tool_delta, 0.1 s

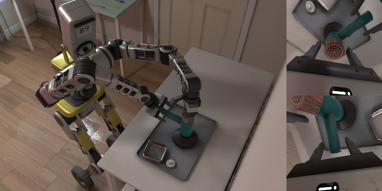R 88 1068 882, 56 82 13, -51 47 -72, 69. L 182 1018 823, 0 100 1, -9 -1 100, 82. Base. Camera 2007, -2 73 69, 100 3 0

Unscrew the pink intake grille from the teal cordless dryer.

R500501513500500500500 L500500500500500500500 B500500500
